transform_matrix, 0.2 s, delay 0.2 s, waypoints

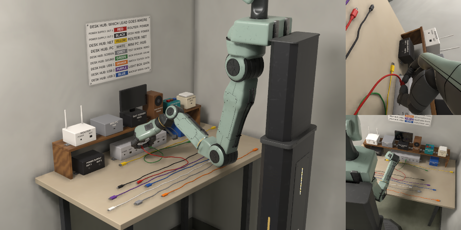R 658 -65 862, 48 -27 -83, 56 83 6, 0, tips 21 44 128, 25 68 131, 8 54 75, -14 52 68. Base. Camera -765 1601 1760, 56 -76 -32, -80 -59 0
matrix: -0.672 0.561 0.483 0.658 0.497 0.826 -0.267 -0.065 -0.549 0.061 -0.834 0.862; gripper: 0.000; thumb: 0.021 0.044 0.128; index: 0.025 0.068 0.131; middle: 0.008 0.054 0.075; ring: -0.014 0.052 0.068
base: 0.000 0.000 0.000

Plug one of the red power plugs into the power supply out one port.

matrix: -0.718 0.479 0.506 0.677 0.434 0.875 -0.212 0.028 -0.544 0.067 -0.836 0.850; thumb: 0.027 0.066 0.115; index: 0.029 0.048 0.117; ring: -0.014 0.050 0.068
